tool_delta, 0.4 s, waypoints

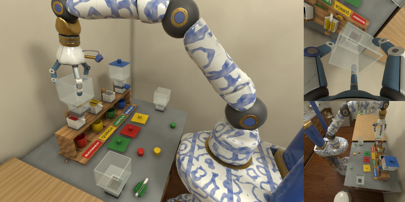R -272 263 531, -11 99 5, -40 0 -92, 95, tips 0 -53 146, 50 27 147, -50 27 146. Base. Camera 609, 4 51 86, 100 -7 0

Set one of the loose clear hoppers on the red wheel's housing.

R468504511499499494485t500529494i454480487m546477486 B500500500
